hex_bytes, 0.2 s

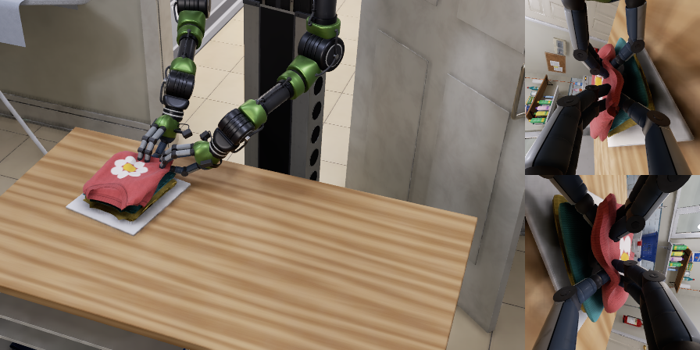R -313 1222 1787, -44 34 -83, -16 -94 -30, 0, tips 0 -9 144, 12 6 147, -12 5 148. L -252 1221 1754, -96 29 1, 29 94 16, 1, tips 0 9 146, 12 -10 148, -12 -8 148. Base. Camera 1293, 1 58 81, 100 -1 0

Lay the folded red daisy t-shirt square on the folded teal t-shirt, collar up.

800800800800800800FFF8008008008008008008008008008047DF809800800800FFF80087D86080078B848800781843800800800
